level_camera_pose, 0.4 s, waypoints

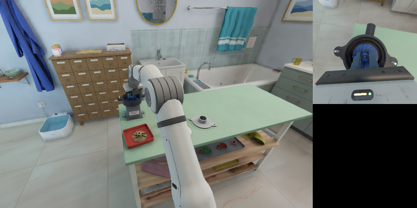R -164 446 765, -25 89 37, 84 1 54, 23. Camera 1419, 0 55 83, 100 0 0
R459612441475589537584501554023

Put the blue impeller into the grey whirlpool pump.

R459613441475590537584501554000
